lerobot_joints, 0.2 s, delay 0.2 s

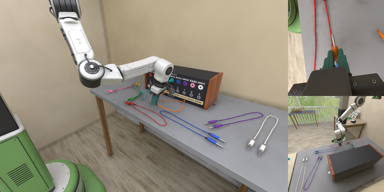R joints 114 44 -95 101 59 -99 -108, 556 -353 900, -3 26 -97, 99 12 0, 12. Torso joints 600. Base. Camera 4 -770 1289, 67 60 -45, 66 -75 -3
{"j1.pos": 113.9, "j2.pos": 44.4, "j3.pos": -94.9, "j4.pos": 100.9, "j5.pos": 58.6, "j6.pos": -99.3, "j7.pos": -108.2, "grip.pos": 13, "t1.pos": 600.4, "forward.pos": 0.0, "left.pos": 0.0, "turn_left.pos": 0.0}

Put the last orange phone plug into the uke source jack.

{"j1.pos": 114.4, "j2.pos": 55.0, "j3.pos": -96.3, "j4.pos": 115.4, "j5.pos": 70.5, "j6.pos": -98.6, "j7.pos": -86.4, "grip.pos": 0, "t1.pos": 600.0, "forward.pos": 0.1, "left.pos": -0.1, "turn_left.pos": 0.0}
